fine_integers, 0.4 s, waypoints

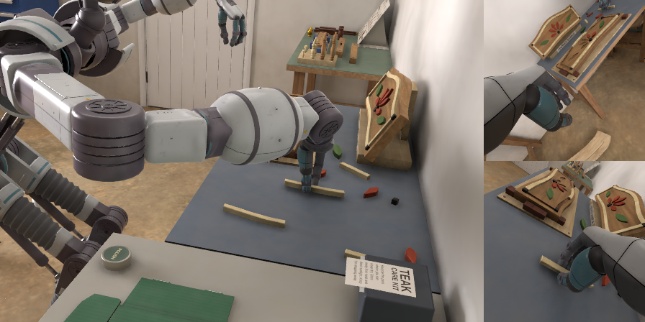R 784 -165 25, 1 0 -100, 22 97 0, 10, tips 21 44 152, 34 74 154, 9 75 153. L 454 682 175, 0 0 -100, -86 51 0, 19, tips 21 -38 154, 34 -77 155, 9 -77 155. Camera 721 -1272 609, -9 89 -44, 99 13 6
78385,-16549,2521,3510,31158,-56,1049,2148,4364,15177,3375,7432,15385,893,7473,15343,45375,68156,17524,-15562,27283,-23,1880,2113,-3808,15379,3350,-7734,15452,858,-7721,15460

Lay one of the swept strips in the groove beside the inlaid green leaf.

78175,-14943,7415,5118,31061,-86,682,2161,4573,15113,3352,7274,15335,888,7469,15392,45418,68104,17541,-15543,27235,-12,1901,2112,-3818,15378,3364,-7709,15494,856,-7723,15465
